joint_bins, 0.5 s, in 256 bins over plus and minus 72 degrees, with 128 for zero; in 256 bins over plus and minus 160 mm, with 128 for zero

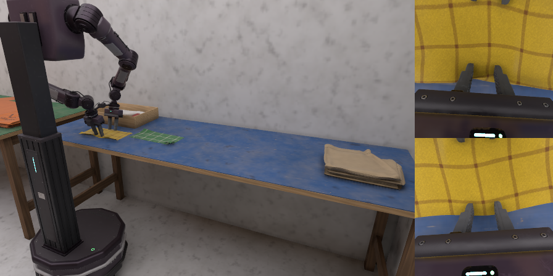R joints 51 5 -101 55 -64 -13 -41, 346 -22 15, -24 0 -97, -1 100 0, 35. L joints -3 14 -76 87 33 -65 46, 229 -24 16, 25 0 -97, 1 -100 0, 35. Torso joints 936. Base. Camera -945 -1266 576, 85 39 -35, 41 -91 0

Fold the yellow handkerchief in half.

128 128 128 128 128 128 128 69 128 128 128 128 129 128 128 66 128 128 128 128
